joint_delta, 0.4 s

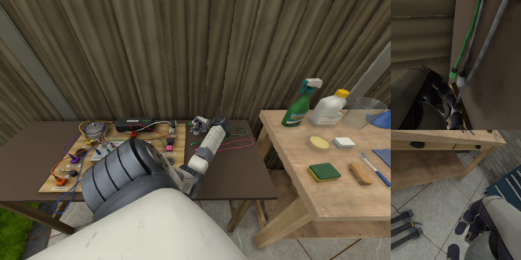R joints -46 70 68 124 79 -79 16, 392 -471 1092, 0 0 -100, 100 0 0, 6, tips 18 32 106, 18 62 108, 7 44 74, -10 40 66, -22 39 59. L joints 22 14 26 74 -55 -85 13, 418 624 828, -67 36 -65, -47 -88 0, 1, tips 18 -35 107, 18 -58 108, 7 -44 65, -9 -40 58, -21 -41 52. Torso joints 731. Base. Head 58 43. Camera 93 70 1447, 38 62 -69, 85 -52 0

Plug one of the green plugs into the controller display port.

R500499500500500500500501t500500500i500500500m500500500r500500500l500500500 L502501500507500495492499t502487492i503514491m500499497r499498497l500499498 B500500500 E499500
